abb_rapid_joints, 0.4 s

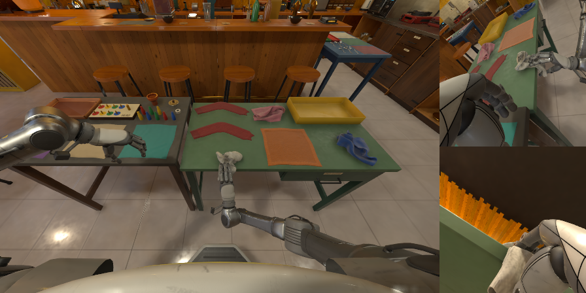R joints 19 11 -73 46 -109 -90 147, 534 -16 762, 99 8 -9, 9 1 100, 81, tips 11 6 137, 24 101 137, 6 106 136, -12 105 132. L joints 6 83 -9 134 92 -57 -16, 461 343 1000, 0 0 -100, -50 87 0, 69, tips 12 -8 134, 25 -94 135, 7 -93 135, -11 -94 131. Torso joints 763. Base. Head 0 50. Camera 131 2 1458, 64 0 -77, 0 -100 0
T_ROB_R: MoveAbsJ [19.4,10.6,-73.0,46.2,-108.7,-89.8,146.7], vmax, fine, tool0;
T_ROB_R: g_MoveTo 81.2;
T_ROB_R: Set_thumb [11.0,6.0,136.7];
T_ROB_R: Set_index [24.2,101.2,137.2];
T_ROB_R: Set_middle [6.2,105.7,136.1];
T_ROB_R: Set_ring [-11.5,104.8,131.6];
T_ROB_L: MoveAbsJ [6.3,82.7,-8.7,134.0,92.4,-57.2,-16.3], vmax, fine, tool0;
T_ROB_L: g_MoveTo 69.2;
T_ROB_L: Set_thumb [11.6,-8.1,134.1];
T_ROB_L: Set_index [25.0,-93.7,135.5];
T_ROB_L: Set_middle [6.6,-93.4,135.4];
T_ROB_L: Set_ring [-11.5,-94.2,131.4];
Set_torso [763.5];
Set_base [0.0,0.0,0.0];
Set_head [-0.1,49.9];

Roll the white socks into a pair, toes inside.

T_ROB_R: MoveAbsJ [19.4,11.5,-73.0,48.5,-108.5,-89.1,145.5], vmax, fine, tool0;
T_ROB_R: g_MoveTo 69.7;
T_ROB_R: Set_thumb [9.0,13.0,136.6];
T_ROB_R: Set_index [24.2,96.2,137.2];
T_ROB_R: Set_middle [6.3,102.7,136.1];
T_ROB_R: Set_ring [-11.5,101.9,131.6];
T_ROB_L: g_MoveTo 69.3;
T_ROB_L: Set_thumb [11.4,-7.7,134.0];
T_ROB_L: Set_index [25.0,-94.1,135.5];
T_ROB_L: Set_middle [6.5,-93.3,135.5];
T_ROB_L: Set_ring [-11.4,-94.7,131.3];
Set_base [-0.1,0.0,0.0];
